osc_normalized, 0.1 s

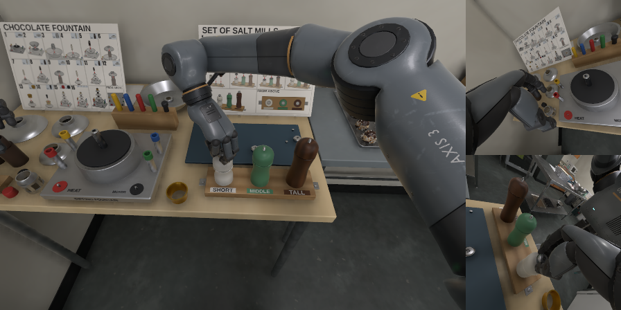R 492 26 992, 0 0 -100, -80 -60 0, 17, tips 17 29 124, 25 63 124, 6 62 124, -14 43 56. L 439 445 1107, 0 1 -100, -88 -47 -1, 60, tips 16 -8 124, 27 -85 125, 6 -85 125, -13 -40 66. Base. Head 0 49. Camera 128 1 1394, 66 0 -75, 0 -100 0

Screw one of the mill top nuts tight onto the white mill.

[0.000, -0.003, -0.001, 0.002, 0.000, -0.326, 0.97, 0.000, -0.007, 0.003, 0.000, 0.000, 0.000, 0.000, 0.006, 0.003, 0.000, 0.000, 0.000, 0.000, 0.000, 0.000, 0.000, 0.000, 0.000, -0.26, 0.000, 0.000, 0.000, 0.000, 0.000, 0.000, 0.000, 0.000, 0.000, 0.000, 0.000, 0.000, 0.000, 0.000, 0.000, 0.000, 0.000]
